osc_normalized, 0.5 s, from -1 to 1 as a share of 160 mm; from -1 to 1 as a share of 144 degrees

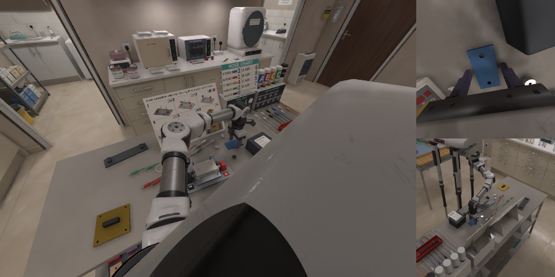R 543 -560 17, 0 1 -100, -94 35 0, 65. Base. Camera 230 -56 601, 53 -49 -69, -68 -73 0

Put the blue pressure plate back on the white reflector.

[0.005, 0.005, -0.021, 0.000, 0.000, 0.000, 0.15, 0.000, 0.000, 0.000]
